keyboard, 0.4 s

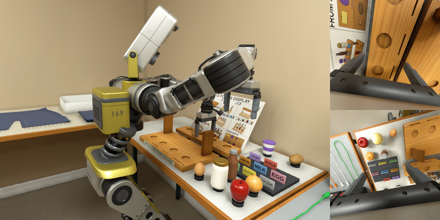R 281 178 737, 0 100 0, -54 0 84, 110. L 237 391 1094, 0 100 0, -84 0 -54, 110. Base. Camera 462, 1 24 97, 100 -3 0

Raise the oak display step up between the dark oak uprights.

L> f12
